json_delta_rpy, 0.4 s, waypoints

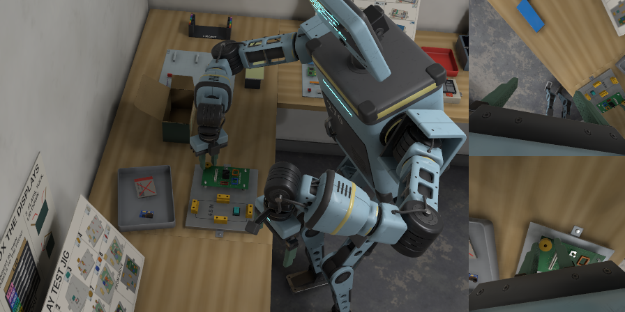R 475 -164 51, 0 0 -100, -99 -12 0, 30. L 512 361 306, 0 0 -100, 17 -98 0, 110. Base. Camera 958 1077 1430, -30 -64 -71, -93 38 5

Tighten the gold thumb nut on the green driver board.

{"right": {"position": {"x": 0.6, "y": 0.4, "z": -0.1}, "rotation": {"roll": 0.1, "pitch": 0.1, "yaw": 49.8}}, "left": {"position": {"x": 0.2, "y": 0.0, "z": -0.3}}, "base": {"forward": 0.1, "left": 0.0, "turn_left": 0.0}}
